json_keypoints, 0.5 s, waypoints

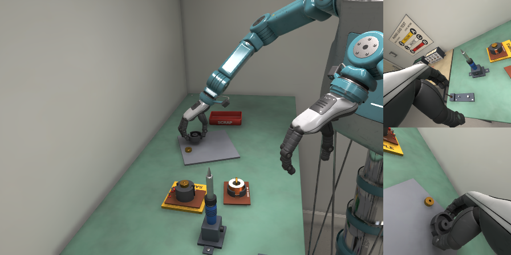R 432 -454 39, 0 -1 -100, 99 -13 0, 49, tips 15 13 124, 21 78 125, 4 77 125. L 391 123 246, 0 0 -100, -100 0 0, 72, tips 16 -3 124, 21 -90 125, 4 -91 125. Base. Camera 761 544 587, -27 -86 -44, -94 33 -7
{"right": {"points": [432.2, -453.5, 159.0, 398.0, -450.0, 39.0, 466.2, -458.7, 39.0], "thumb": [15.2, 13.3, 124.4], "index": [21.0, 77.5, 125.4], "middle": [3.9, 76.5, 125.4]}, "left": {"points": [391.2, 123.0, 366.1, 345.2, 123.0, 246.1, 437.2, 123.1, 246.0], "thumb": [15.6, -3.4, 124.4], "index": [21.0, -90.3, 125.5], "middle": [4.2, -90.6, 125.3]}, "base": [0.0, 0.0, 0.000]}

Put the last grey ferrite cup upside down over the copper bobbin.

{"right": {"points": [417.3, -439.3, 259.7, 403.1, -398.8, 144.4, 451.3, -423.3, 142.6], "thumb": [16.0, 32.7, 121.5], "index": [20.4, 64.9, 123.5], "middle": [3.9, 68.9, 123.6]}, "left": {"points": [391.0, 123.2, 366.2, 344.8, 123.2, 246.2, 437.1, 123.3, 246.2], "thumb": [15.5, -3.2, 124.3], "middle": [4.2, -90.9, 125.3]}, "base": [-0.2, 0.0, 0.000]}
